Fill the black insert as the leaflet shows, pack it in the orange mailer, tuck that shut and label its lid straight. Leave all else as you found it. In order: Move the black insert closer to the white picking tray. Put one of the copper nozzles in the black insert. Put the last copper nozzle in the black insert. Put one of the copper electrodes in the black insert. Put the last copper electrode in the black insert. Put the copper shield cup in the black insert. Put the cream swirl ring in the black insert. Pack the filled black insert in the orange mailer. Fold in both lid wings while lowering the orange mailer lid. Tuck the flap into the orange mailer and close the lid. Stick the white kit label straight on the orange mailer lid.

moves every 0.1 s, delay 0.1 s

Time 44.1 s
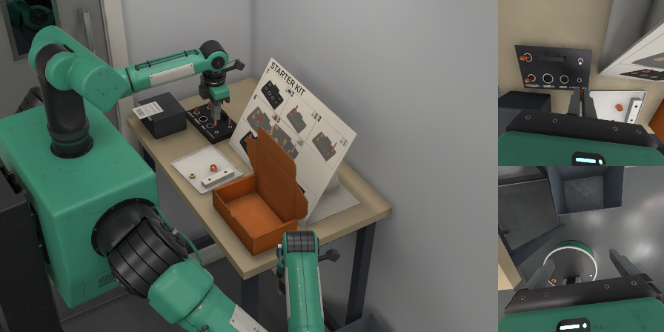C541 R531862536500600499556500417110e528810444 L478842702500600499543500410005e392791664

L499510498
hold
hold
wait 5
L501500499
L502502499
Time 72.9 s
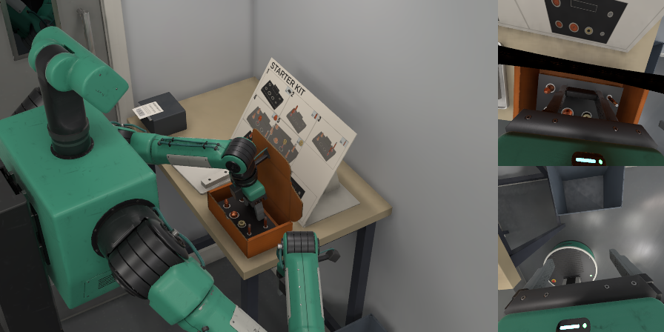C541 R531862536499600499556500417110e528811444 L506850609518598511550500413055e414817640

L506500504
L511502507
L509505506
L504507503500500500515
L500505501
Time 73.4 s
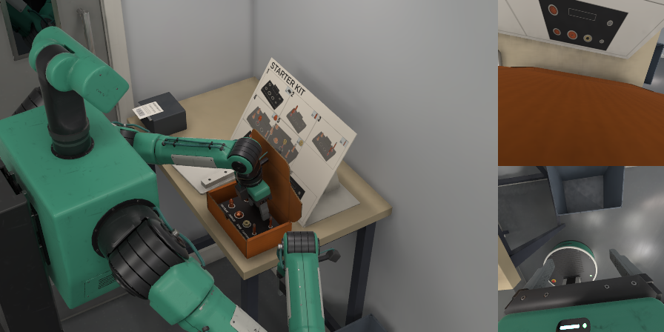C541 R531862536499600499556500417110e528811444 L510852611518598511550500413055e416817640

L499502500
hold
hold
hold
hold
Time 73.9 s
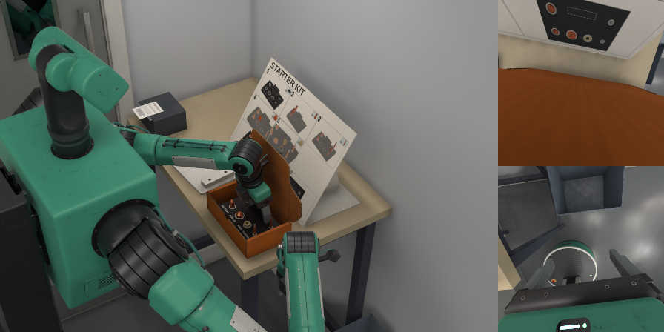C541 R531862536499600499556500417110e528811444 L510853611518598510550500413070e416817640

hold
R499492505500505500460 L497487499
R500483512500511500460 L494473498
R501473520500517501460 L491463498500502500500e505488510
R501467525500522501460e509499530 L488458499500505501500
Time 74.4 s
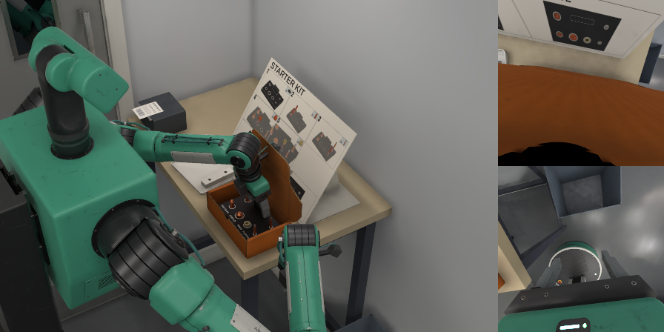C541 R532857540499600499546500411069e529811446 L509845611518598510549500413070e416816641

R501463529500524501468e520486532 L485456508500513501500e500473525
R501460530501526501500e527475532 L480457517500522502500e491460538
R501459531501526501500e528470532 L477458523500528503500e484450543
R500460530500526502500e526467532 L476461525500531504460e481454536
R501459530500527502500e524463532 L478463526500532504500e480463526
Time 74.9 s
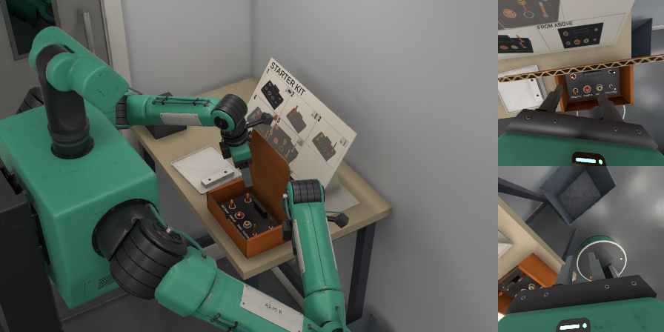C541 R533836556497600501500501400030e539802463 L500822619518598505515502401068e413798657

R501459530501527501500e522460531 L482467525500532504500
R501459530501526501500e520457530 L489474524501532503500
R502461529501526502500e516457529 L497483522501531503500
R502463530501527502500e510466530 L504492521500532503500
R501469529501528501500e506471529 L509498521500532503500
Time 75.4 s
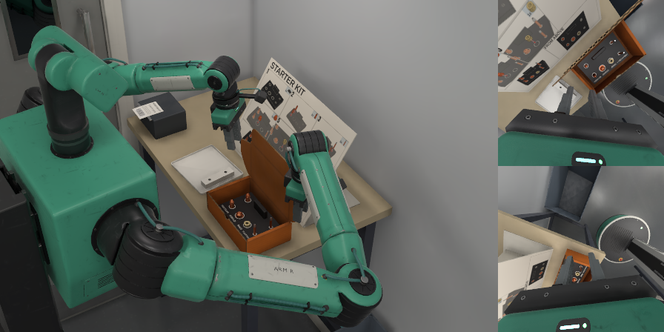C541 R534814573496600503451501413030e551780480 L494809632512599497455503411030e405783667

R500483527501529501500e501483527 L511500521501532503500
R499497523501528501500e497497521 L512500519501530503500
R498505515501522501500 L509501514501524502500
R498505509500515501500 L507501509501517501500
R498503504500508500500 L503499504501509501500
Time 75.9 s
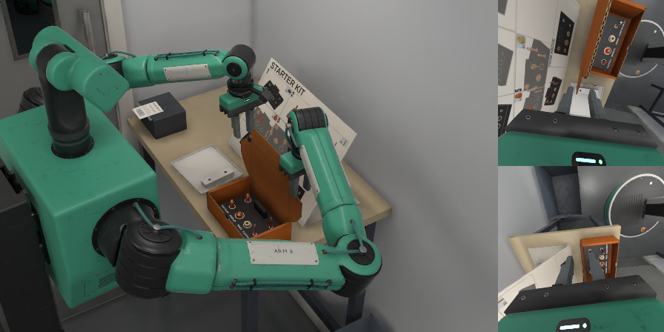C541 R534810586496600505416500446030e552773492 L500810643504600493416500446030e409778668

L500499500
hold
hold
hold
hold
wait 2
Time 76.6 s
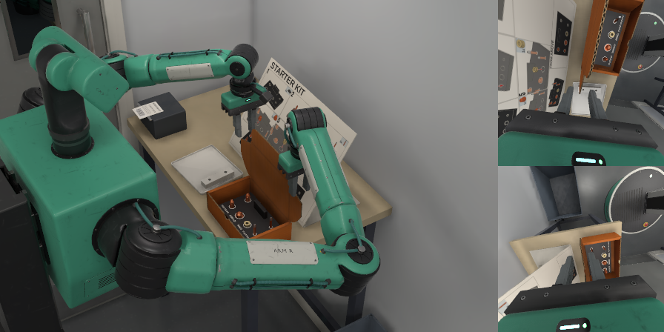C541 R534811587497600506414500449030e551774494 L500810643503600494413500450030e410778668

hold
R499498497 L500498498
hold
L500499498
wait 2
R498506500500500501500 L500506497
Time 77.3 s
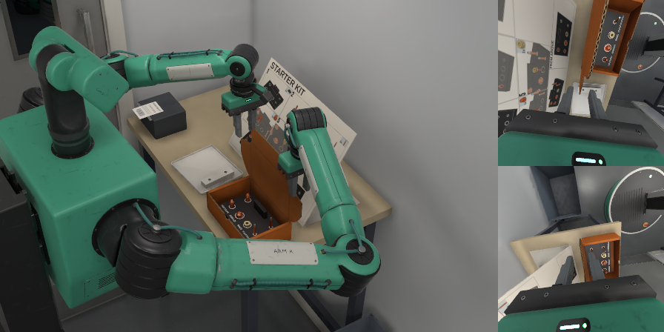C541 R534810586497600506414500449030e551774493 L501810643503600494413500450030e411778667

R497513502 L501513495499499501500
R497516502500499501500 L501515496
R498515501 L501514497
R498513500 L500514497
R498511499 L500512497
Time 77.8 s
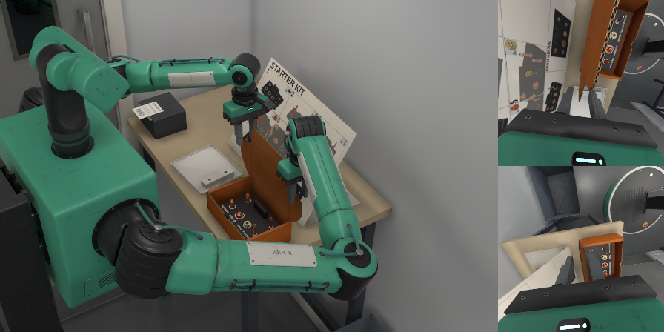C541 R533818588495600505414498449030e550777494 L501818642502600493414498449030e411780666

R499506499 L500506498
hold
hold
R499499499500500501470 L499499499500500501470
hold
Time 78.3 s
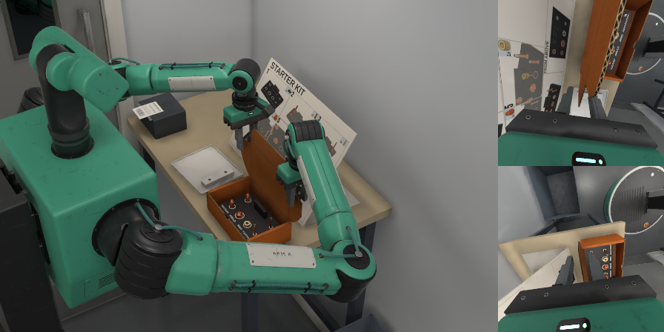C541 R533820588495600505414498449030e550778493 L501820642502600493414498449030e410782666

hold
hold
hold
hold
R498499498500504499500 L498499498500495500500
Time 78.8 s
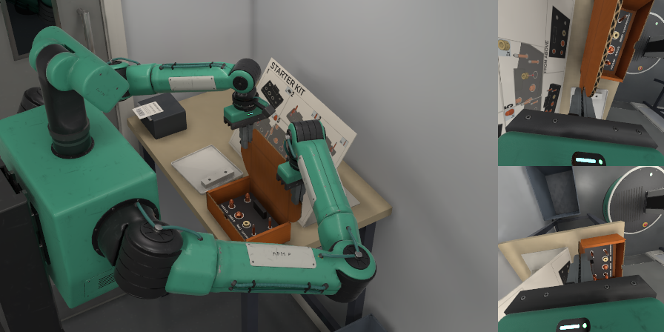C541 R533820588494600505414498449002e550778493 L501820642502600493414498449002e411782666

R497499497500510499500 L497499497500490500500
R495499497500517499500 L496499496500483500500
R494499496500524500500 L495499494500476501500
R492499497500531500500 L494499492500470501500
R491499498500536500500 L494499491501465501500
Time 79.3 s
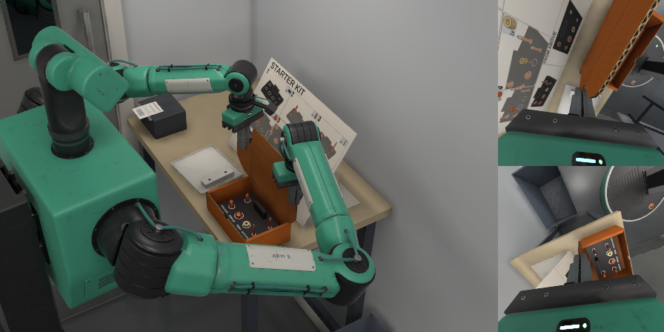C541 R530820587497600506403498478002e549780493 L499820640504600494433498425002e409783666

R489499499500539500500 L495499490501461501500
R489499501500541500500 L496499489501460501500
R489499503500541500500e496503510 L497499488501460501500e505498500
R490499503500540499500e497499511 L498499488501460501500e506494501
R489500503502537498500e496501510 L498500488501463498500e504502498
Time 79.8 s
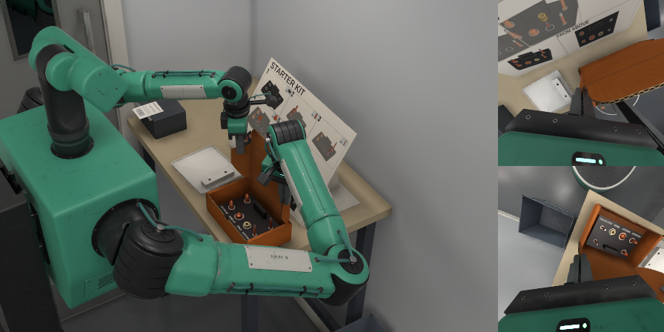C541 R525820588503600506414500551002e547784496 L497820635506600500502499400002e408786665

R489501502504534496500e500494508 L497501487502467495500
R488502500506528493500e500496505 L495502487504473492500
R487503498508521491500e497504503 L493504488505479490500
R487505496509513489500 L491506490506487488500
R487506494509506487500 L489508491507494486500
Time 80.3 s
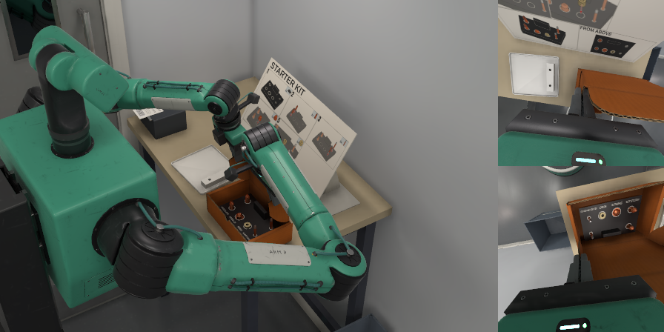C541 R519822588520597511451500587002e546783499 L495821629519598511552500414002e405790663

R487507493509502486500e500502498 L488510492508498485500
R487509493509500486500e504490501 L487512492509500485500
R488510493509500486500e506481506 L488513492509501486500e470515493
R488510493508500486500e505479511 L489514493508501486500
R489510493507500486500e502482515 L490515494508500487500
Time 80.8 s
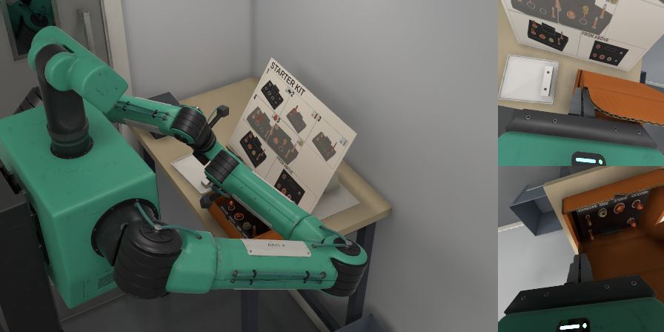C541 R513827585547584527454497589002e547781499 L489826625547584527554497416002e390795662

R491510494507499488500e499486516 L491515494507500488500
R493509495506499490500e498488516 L492514495506500491500
R494508496505500492500e498488516 L493512496505500493500
R496505497503500495500e498489513 L495510497503500496500
R497503498502500498500e499492508 L496508497502500498500
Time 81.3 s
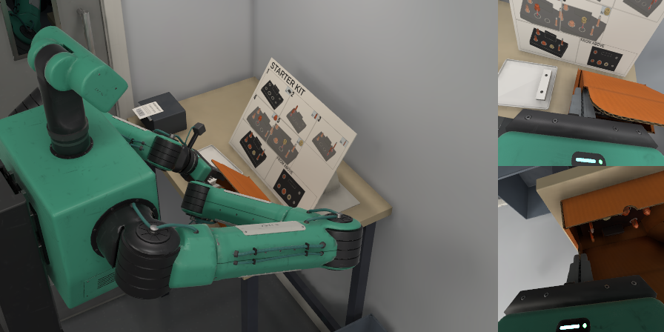C541 R509832583565566537453497588002e546773509 L485831623565566537553496415002e376800658

hold
hold
hold
L498505499500501502512
hold
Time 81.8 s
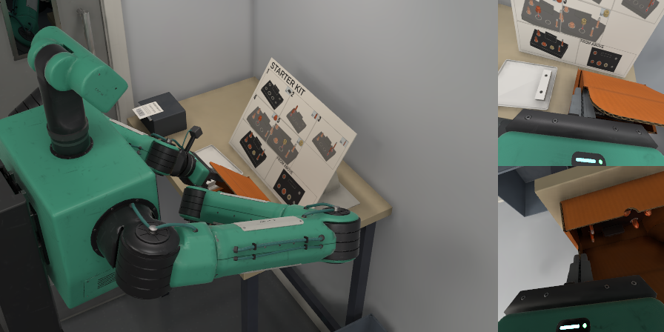C541 R509833583567564538453496588002e546771511 L485831623566564538553496415002e374801658

hold
R499500498500500500500
R499500498 L496495497500500501500
L489487494
L485485501499501501500
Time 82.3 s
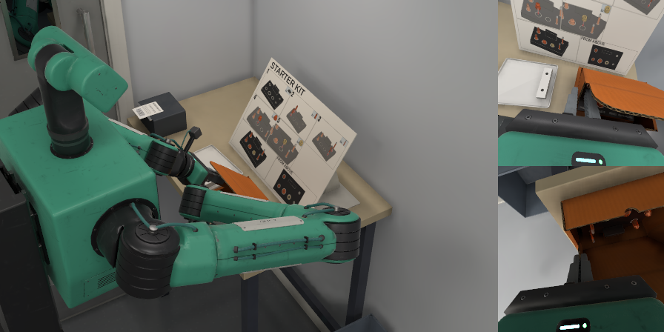C541 R508833583566565538453497588002e546771511 L483831622566565538553496415014e374801658

L484488517498504502500
L493490524496511505500
L507490525493520509500
L517488524490525511500
L519485523490525511500
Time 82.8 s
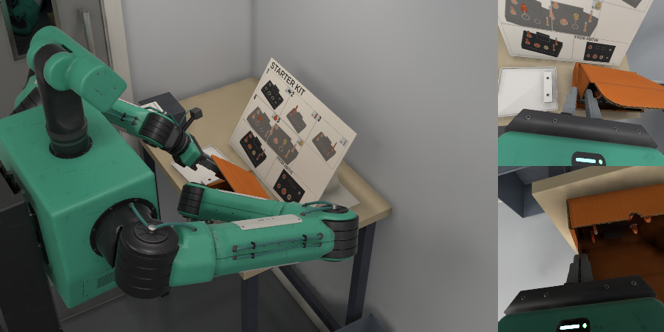C541 R507832585565566539452496587002e545771512 L483826628566574512529490405017e365785664

L519484522491525511507
L521484521491525510500
L522487509488528510500
L525496496488530511500
L527502487488530511500
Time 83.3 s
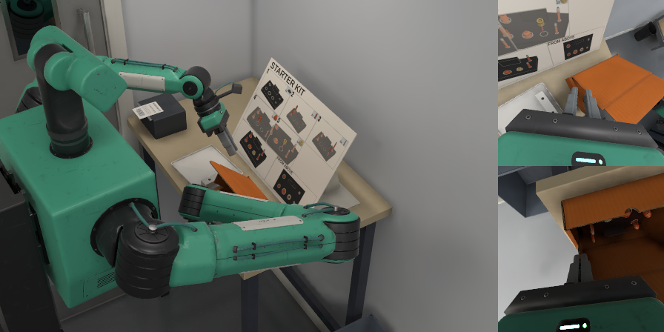C541 R508832583566565537453497588002e546771511 L494821636542584466482471406014e376775670

L527507481488530511500
L525509480488530511540e573510488
L525509480488530511540
L522508480489527509540
L515508479492522508540
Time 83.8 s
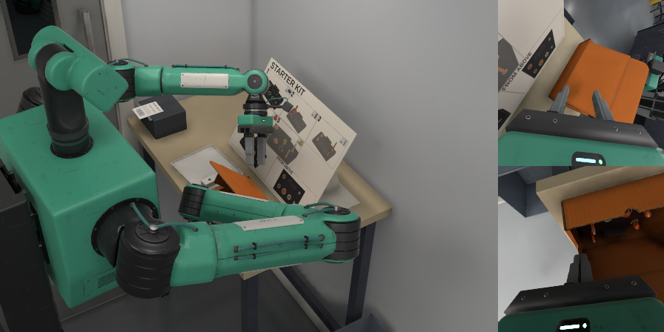C541 R508832583566565537453497588002e546771511 L509826626495576435444444439057e414781665

L509509478495516506525
L504509476496511504500
L500510477497508503500
L500509479498507502500
L500506484499505502500
